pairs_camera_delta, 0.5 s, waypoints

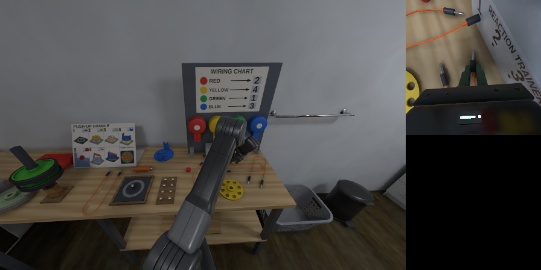R 173 192 953, -56 61 56, 27 -50 82, 13. Base. Camera 1484, 0 -85 -53

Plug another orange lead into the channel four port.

position x=+35 y=-11 z=-118 rotation rx=+0.6 ry=+16.9 rz=+10.8 grip=-13 | base forward=+0 left=+0 turn_left=+0.0
